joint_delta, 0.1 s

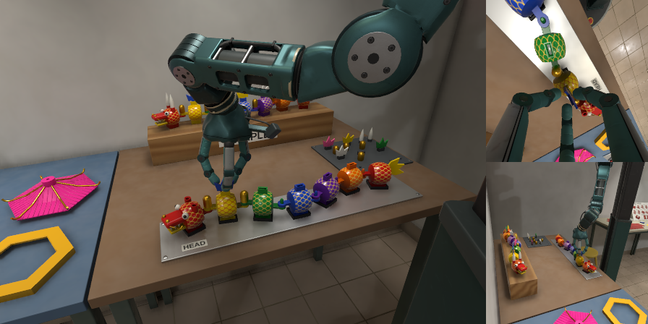R joints -75 19 75 -30 -106 -71, 211 373 881, -12 9 -99, -77 62 15, 23, tips 0 -20 152, 17 10 152, -17 10 153. Torso joints 812. Base. Camera -263 226 1187, 86 19 -47, 19 -98 -5

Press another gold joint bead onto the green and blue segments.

R510493558490461464503t500499500i500500501m498501500 B500500500
